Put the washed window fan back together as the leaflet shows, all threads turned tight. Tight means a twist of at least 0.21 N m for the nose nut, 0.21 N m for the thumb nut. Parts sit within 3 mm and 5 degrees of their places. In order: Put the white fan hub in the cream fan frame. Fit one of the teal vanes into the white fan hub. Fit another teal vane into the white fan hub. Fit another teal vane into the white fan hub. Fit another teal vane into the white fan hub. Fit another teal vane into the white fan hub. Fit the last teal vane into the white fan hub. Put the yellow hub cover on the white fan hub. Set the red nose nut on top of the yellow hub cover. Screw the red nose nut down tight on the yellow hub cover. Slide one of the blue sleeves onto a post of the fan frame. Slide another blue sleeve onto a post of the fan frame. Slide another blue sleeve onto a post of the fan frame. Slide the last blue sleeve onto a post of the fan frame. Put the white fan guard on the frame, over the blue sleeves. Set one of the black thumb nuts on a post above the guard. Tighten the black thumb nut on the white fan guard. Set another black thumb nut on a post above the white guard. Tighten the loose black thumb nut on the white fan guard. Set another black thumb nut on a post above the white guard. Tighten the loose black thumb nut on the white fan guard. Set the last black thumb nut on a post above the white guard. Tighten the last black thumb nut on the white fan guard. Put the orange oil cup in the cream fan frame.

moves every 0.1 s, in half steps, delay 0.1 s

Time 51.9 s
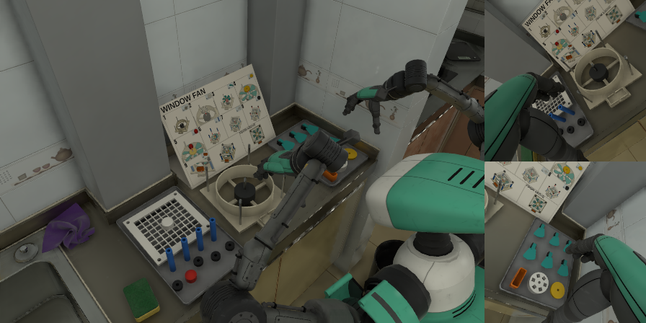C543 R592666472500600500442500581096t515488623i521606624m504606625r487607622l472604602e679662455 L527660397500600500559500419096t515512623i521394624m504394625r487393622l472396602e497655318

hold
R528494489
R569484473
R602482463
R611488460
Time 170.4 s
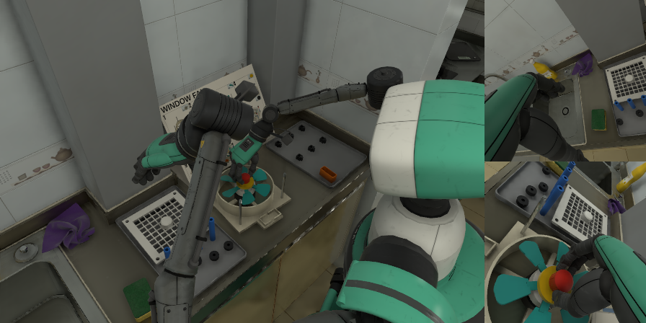C543 R504711457501600500412501453024t514527624i524566625m506567625r490543556l478542551e604637472 L474617360500600501587500450096t515512623i521394624m504394625r487393622l472396602e481623283

R501502498498570501500
R501502498500570500500e515506500
R501502498500572500500
R502502499500576500500
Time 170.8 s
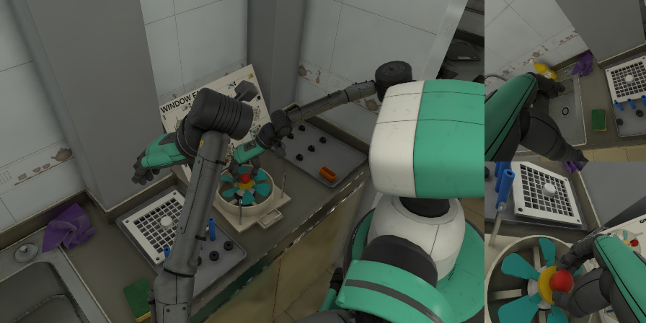C543 R504712457501600500400501504024t513527624i524566625m507567625r490543556l478542551e607637472 L474618361500600501587500450096t515512623i521394624m504394625r487393622l472396602e481623283

R502504499499584498500t505513497
R502504499499596498500e449506499
R500504500499606498500
R500504500501610498500
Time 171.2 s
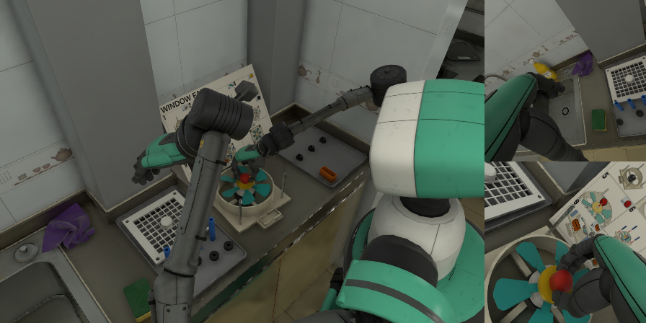C543 R504711457500600499416501555024t515527624i524566625m507567625r490543556l478542551e602638472 L474618361500600501587500450096t515512623i521394624m504394625r487393622l472396602e481623283

R500504500501610498500e401510482
R500504500501610498500
R500504500501594498500
R502504499501554498500
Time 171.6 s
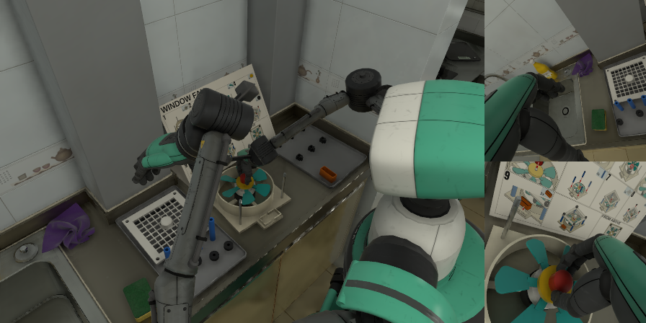C543 R504711457499600500490500599024t515527624i524566625m507566625r490543556l478542551e580641468 L474618360500600501587500450096t515512623i521394624m504394625r487393622l472396602e481623283

hold
hold
hold
R500500500499502498500t501509498i499495499m500497499
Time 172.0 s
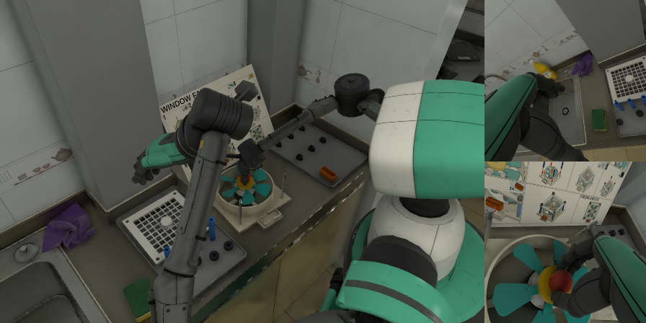C543 R504711457499600500504500600024t516527624i524566625m507566625r490543556l478542551e578642467 L474617361500600501587500450096t515512623i521394624m504394625r487393622l472396602e481623283

R498494501t500501500i500499500m500499500
Rt500499500i500501500m500501500
R500496500500494500500t500499500i500501500m500501500
R500496500500456500500t500499500i500502500m500502500e533484513
